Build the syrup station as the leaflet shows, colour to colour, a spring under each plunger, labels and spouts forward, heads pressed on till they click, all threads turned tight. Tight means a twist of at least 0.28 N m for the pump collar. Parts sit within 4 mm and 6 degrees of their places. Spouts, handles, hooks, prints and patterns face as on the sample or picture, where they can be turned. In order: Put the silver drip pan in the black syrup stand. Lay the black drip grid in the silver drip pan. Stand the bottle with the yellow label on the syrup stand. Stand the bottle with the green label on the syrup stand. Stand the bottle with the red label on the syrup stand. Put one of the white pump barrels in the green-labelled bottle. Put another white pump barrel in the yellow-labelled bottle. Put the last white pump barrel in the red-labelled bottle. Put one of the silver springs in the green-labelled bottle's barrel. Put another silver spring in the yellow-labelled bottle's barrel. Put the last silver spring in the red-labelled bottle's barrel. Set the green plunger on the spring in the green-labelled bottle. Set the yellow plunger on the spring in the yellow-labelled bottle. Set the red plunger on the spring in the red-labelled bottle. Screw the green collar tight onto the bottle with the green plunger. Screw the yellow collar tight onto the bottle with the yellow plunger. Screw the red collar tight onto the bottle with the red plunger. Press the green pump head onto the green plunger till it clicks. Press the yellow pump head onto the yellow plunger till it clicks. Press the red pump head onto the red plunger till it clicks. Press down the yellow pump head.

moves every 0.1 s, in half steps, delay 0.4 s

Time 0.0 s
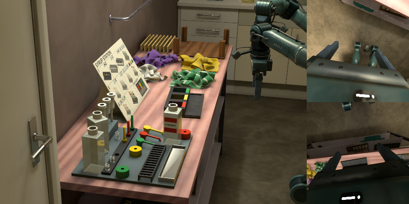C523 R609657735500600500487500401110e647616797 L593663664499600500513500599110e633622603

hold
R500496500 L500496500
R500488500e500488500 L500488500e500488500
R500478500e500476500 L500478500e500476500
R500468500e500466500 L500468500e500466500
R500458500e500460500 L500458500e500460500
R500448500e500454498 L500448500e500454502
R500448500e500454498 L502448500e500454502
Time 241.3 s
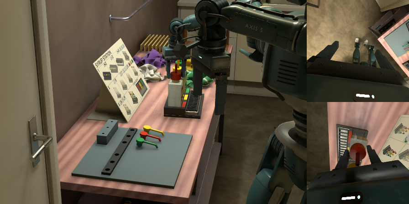C523 R526679749499600499410499456053e595601734 L534614522499600500468500595110e598572485

hold
R500500500500500500489
hold
hold
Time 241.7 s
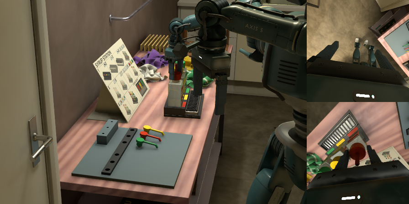C523 R526679749499600499447499415053e595602734 L534614522499600500468500595110e598572485

hold
R500500500500508500492
R500500500500546500500e502504500
R500500500500588500500
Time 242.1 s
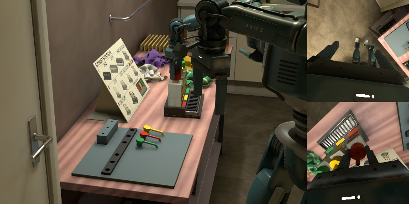C523 R526679749499600499448499415044e595602734 L534614522499600500468500595110e598572485

R500500500498606500500
R500500500498610500504e498496500
R500500498498610500500
R500500498498612500500e500500500
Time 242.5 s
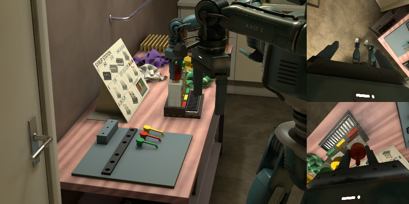C523 R526679749499600500429499430043e595602734 L534614522499600500468500595110e598573485

R500500498498610500500
R500500498498610500500e500498500
R500500498498612500500
R500500498498610500500e500500500
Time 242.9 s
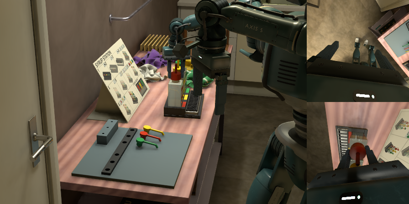C523 R526680749499600500400499504043e595601733 L534614522499600500468500595110e598573485

R500500498498612500500
R500500498498612500500
R498500498498612500500e498498500
R498500500498610500500
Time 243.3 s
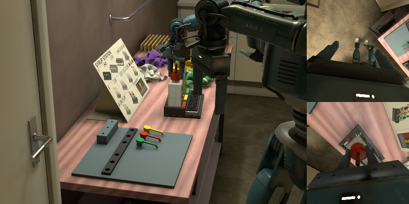C523 R526680749499600500435499576043e595601733 L534613522499600500468500595110e598572485

R500500500496610502500
R500500498498612502500e500498500
R498500498498610502500
R498502498498610502500
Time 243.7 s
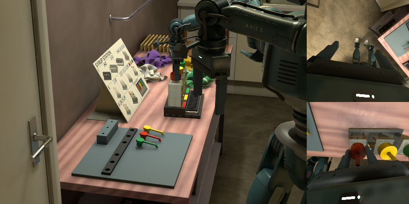C523 R526680749500600500513500599043e594600733 L534613522499600500468500595110e598572485

R498500500498612502500e500500500
R498500500498610502500
R498502500500610502500
R498502500500612502500e498496500
